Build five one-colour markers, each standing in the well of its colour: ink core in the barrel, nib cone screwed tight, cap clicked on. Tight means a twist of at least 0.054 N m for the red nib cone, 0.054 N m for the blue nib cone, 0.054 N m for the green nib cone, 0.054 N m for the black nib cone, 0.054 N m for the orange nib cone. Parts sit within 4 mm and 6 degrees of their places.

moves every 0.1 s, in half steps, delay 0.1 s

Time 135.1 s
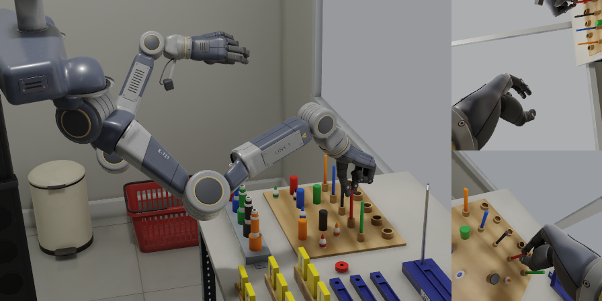C524 R572703637500600500590500544000t515534625i517551625m506544570r490540562l479539556e486677585 L507648725569541559428533561033t515478624i524429625m506429625r490460566l479461559e426692674

R498474502i501493497m500500497r500501497l500500498
R492454502500500502500
R474450511504498504500i501493497m500500497r500501497l500500498
R453454519508494504500
R429458528512492508500i501494497m500501498r500501498l500501499
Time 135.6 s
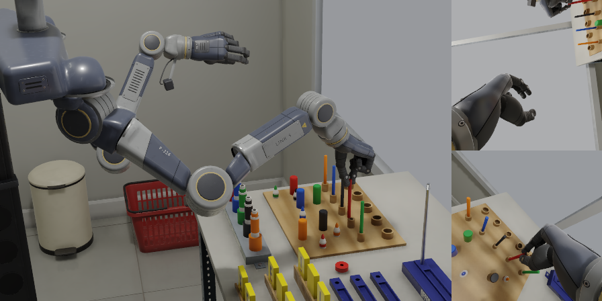C524 R570696638499600501589501545000t515534625i517551625m506544566r490541558l479540553e488674585 L507648725569541559428533561033t515478624i524429625m506429625r490460566l479461559e426691674

R413460535516490512500e488516488
R407464537518488511500e486516488
R405466539518488513500i501494497m500501499r499502499l500501499
R405466539518488515500
R405468541518488515500
